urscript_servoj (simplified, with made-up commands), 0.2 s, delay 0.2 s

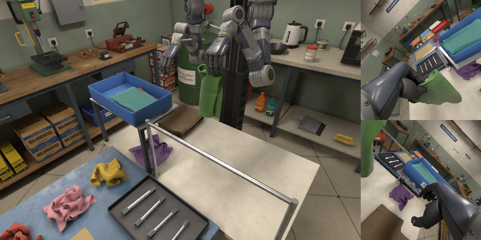R joints -68 3 48 131 -7 -86 3, 407 -87 382, 17 4 -98, 96 23 18, 60, tips 15 9 124, 21 84 126, 4 84 125, -12 85 122, -27 87 109. L joints 38 41 -44 129 18 -115 30, 440 210 475, 10 1 -99, -99 -13 -10, 1, tips 16 -35 125, 21 -52 126, 2 -51 127, -13 -47 122, -28 -49 110. Torso joints 807. Base. Camera 1129 740 845, -55 -59 -58, -71 70 -5
right: servoj([-1.1937, 0.0602, 0.8316, 2.2820, -0.1250, -1.4983, 0.0577])
right: rq_move(94)
right: set_thumb([0.015, 0.009, 0.124])
right: set_index([0.021, 0.084, 0.126])
right: set_middle([0.004, 0.084, 0.125])
right: set_ring([-0.012, 0.085, 0.122])
right: set_little([-0.027, 0.087, 0.109])
left: servoj([0.6620, 0.7178, -0.7603, 2.2463, 0.3117, -2.0083, 0.5277])
left: rq_move(252)
left: set_thumb([0.016, -0.035, 0.125])
left: set_index([0.021, -0.052, 0.126])
left: set_middle([0.002, -0.051, 0.127])
left: set_ring([-0.013, -0.047, 0.122])
left: set_little([-0.028, -0.049, 0.110])
set_torso([0.807])
set_base([0.000, 0.000, 0.0000])

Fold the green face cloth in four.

right: servoj([-1.1940, 0.0594, 0.8314, 2.2827, -0.1249, -1.4977, 0.0586])
right: set_index([0.021, 0.085, 0.125])
right: set_middle([0.004, 0.085, 0.125])
left: servoj([0.6612, 0.7197, -0.7591, 2.2460, 0.3132, -2.0097, 0.5277])
left: rq_move(255)
left: set_thumb([0.020, -0.078, 0.102])
left: set_index([0.018, -0.026, 0.113])
left: set_middle([0.005, -0.037, 0.119])
left: set_ring([-0.013, -0.047, 0.121])
set_base([0.000, 0.000, -0.0002])
